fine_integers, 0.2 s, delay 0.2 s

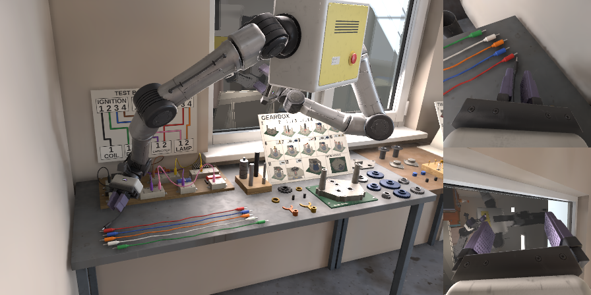R 283 -64 1185, 85 20 48, -52 38 76, 94. L 345 588 813, -33 77 -55, 92 39 0, 17. Base. Camera -616 1082 1411, 65 -67 -35, -71 -70 3
28282,-6361,118494,4604,10435,11522,9400,34542,58753,81335,-12259,-18606,-6677,1736,0,0,0

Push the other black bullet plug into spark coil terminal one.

28262,-6343,118491,4607,10433,11523,9400,32963,62519,79233,-12000,-18689,-6485,1704,6,-5,2
